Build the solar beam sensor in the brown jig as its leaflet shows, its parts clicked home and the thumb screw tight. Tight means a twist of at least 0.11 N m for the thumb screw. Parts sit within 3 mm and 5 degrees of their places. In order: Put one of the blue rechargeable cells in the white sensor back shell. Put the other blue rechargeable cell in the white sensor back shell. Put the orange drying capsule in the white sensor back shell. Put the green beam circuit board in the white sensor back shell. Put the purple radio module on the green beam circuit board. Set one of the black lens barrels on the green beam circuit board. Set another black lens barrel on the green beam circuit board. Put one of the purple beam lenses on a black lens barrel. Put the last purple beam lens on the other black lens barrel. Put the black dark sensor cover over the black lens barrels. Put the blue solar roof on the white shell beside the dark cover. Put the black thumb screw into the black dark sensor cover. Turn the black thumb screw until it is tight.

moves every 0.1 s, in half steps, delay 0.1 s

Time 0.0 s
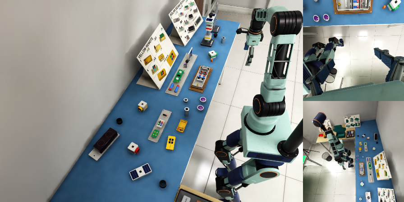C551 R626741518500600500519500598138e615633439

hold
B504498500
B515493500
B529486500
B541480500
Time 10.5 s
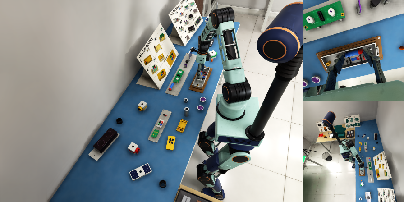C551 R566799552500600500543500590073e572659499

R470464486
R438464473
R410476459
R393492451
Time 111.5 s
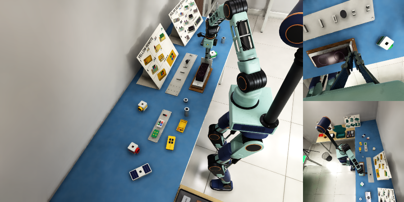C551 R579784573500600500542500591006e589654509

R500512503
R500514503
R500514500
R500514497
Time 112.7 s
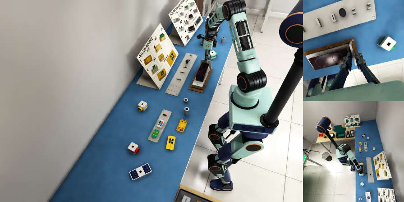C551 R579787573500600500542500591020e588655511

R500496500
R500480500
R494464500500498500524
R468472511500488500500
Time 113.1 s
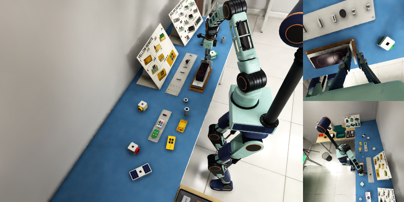C551 R579783573500600500542500591022e588653509

R436490526500474500500
R414502538500466500500
R407502540500464500500
R405502538500462500500
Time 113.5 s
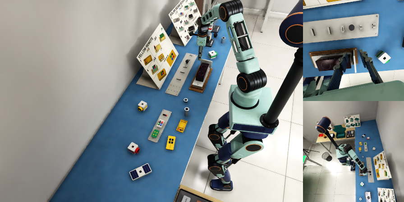C551 R563782580500600500520500598044e583659513

R407506540501462501500
R424522533501468501500
R443534524501472501500
R468536514501482501500
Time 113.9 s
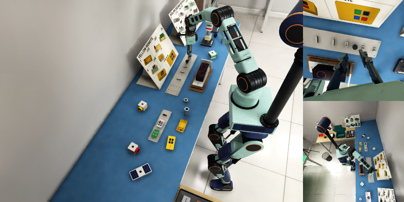C551 R546786587500600500494500600044e576671519

R486530506
R497518500
R500506500
hold
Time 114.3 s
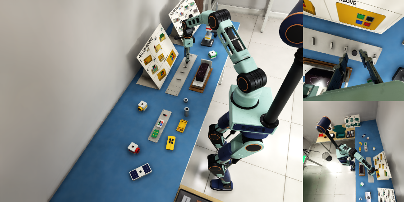C551 R544791588500600500491500600044e575674520

hold
hold
R507514504
R513528506
R510530504499498499500
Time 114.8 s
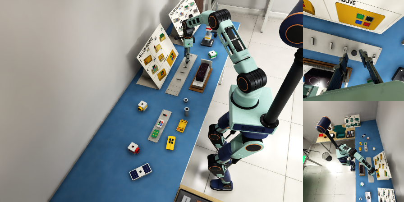C551 R545792589500600500491500600044e575675521

R503522500
R500514500
R500510500
R500508500
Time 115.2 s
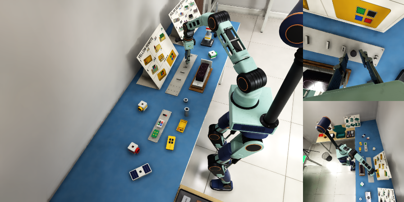C551 R546797589500600500490501600044e575678522

hold
R500502500
R500500500500500500469
hold
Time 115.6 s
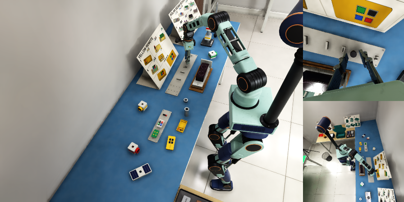C551 R546798589500600500490500600044e575678523

hold
hold
hold
hold
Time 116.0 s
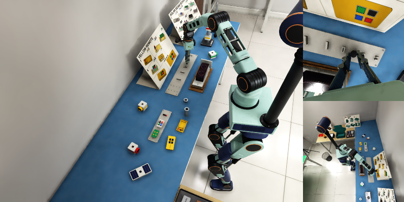C551 R546798589500600500490500600024e575678523

hold
hold
R500478500
R500454500500498500500
R500432497500484500500
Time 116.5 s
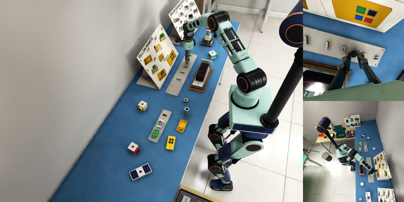C551 R546794589500600500490500600023e575675521

R502422489500468500500
R511428458500446500500
R516444426499426499500
R520470404499416499500
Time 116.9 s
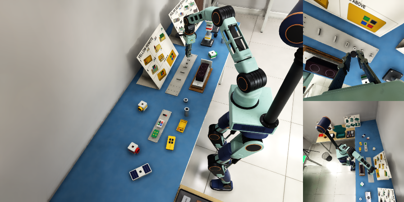C551 R547779583500600501460499592023e581661514

R521490394499414499500
R523500391499416499500
R522500390499416499500
R521500391497416500500
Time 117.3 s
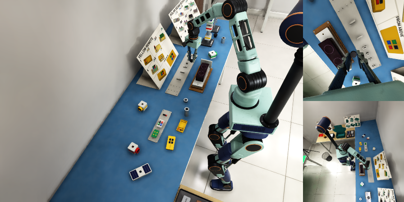C551 R552777559500600501413499548023e590648502

R521502394496416499500
R522506393499416499500
R521512397499418499500
R516532423499428499500
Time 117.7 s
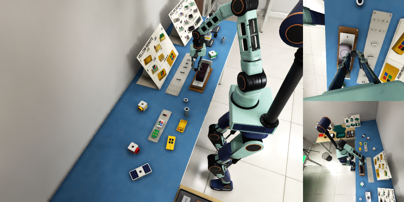C551 R556778536500600501401500486023e596640493

R510550450497440500500
R504550474497466500500
R501536490500488500500
R500520497
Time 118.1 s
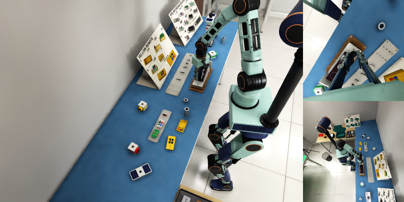C551 R558787526500600500412500452023e594643497

hold
hold
hold
hold
R500510500499502499500
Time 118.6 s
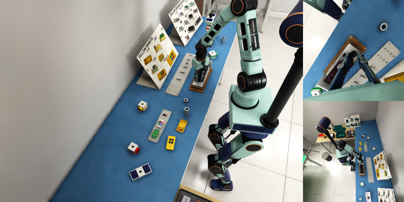C551 R558788526500600500412500452023e594643498

R499520499
R499522499
R499516499
R501512499
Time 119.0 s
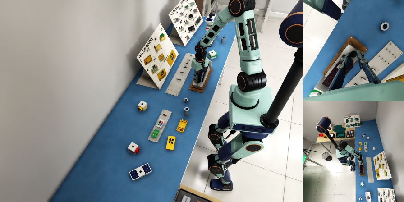C551 R557792526501600500412500452023e592646501

R500510500
R500510500
R500508500
hold
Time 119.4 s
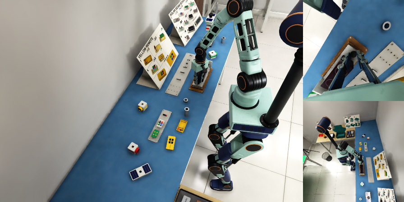C551 R557794526501600500412501452023e591647502

hold
R500504500500548500500
R500504500499598501500
R500504500500616500500
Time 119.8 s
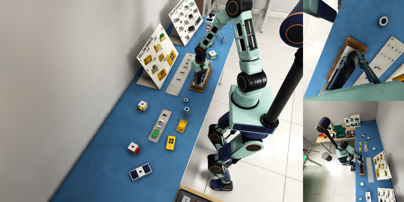C551 R558794526500600500401500486023e588646500

R500504500500616500500e459496476
R499504499501614501500
R499504499500616500500
R499504499500616500500
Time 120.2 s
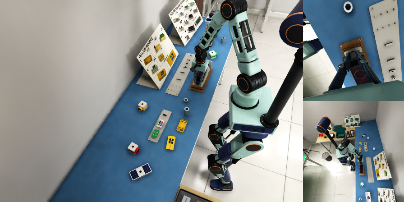C551 R558794526500600500425500566023e581645495

R499504499500618500500
R499504499500616500500
R499504499500616500500
R497504500500616500500
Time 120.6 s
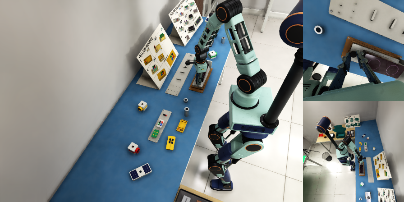C551 R558794526500600500502500600023e574645491

R497504500500618500500
R499504501501616501500
R500504500501616501500
R500504500500616500500
